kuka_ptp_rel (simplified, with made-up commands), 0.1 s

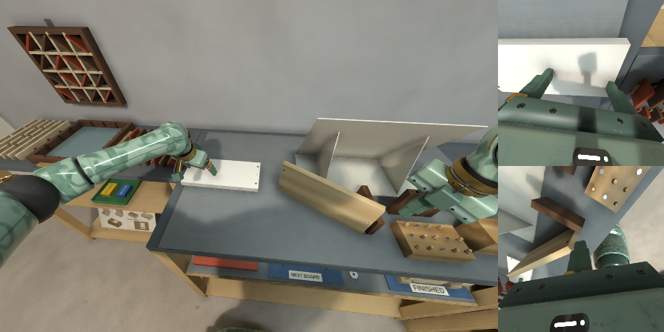R joints 99 81 -90 124 122 -96 122, 406 -338 161, 9 15 -98, -76 -63 -17, 0. L joints 72 40 -72 86 83 -82 -128, 609 222 42, 35 -10 -93, 29 96 0, 100. Torso joints 289. Base. Head 5 46. Camera 165 6 526, 70 6 -72, 8 -100 0

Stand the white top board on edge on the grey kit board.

R: PTP_REL {A1 0.02, A2 0.02, A3 0.01, A4 0.08, A5 0.00, A6 -0.02, A7 0.07}
L: PTP_REL {A1 -0.47, A2 1.95, A3 -0.27, A4 3.31, A5 0.30, A6 -0.89, A7 1.88}
L: GRIP(100.0)
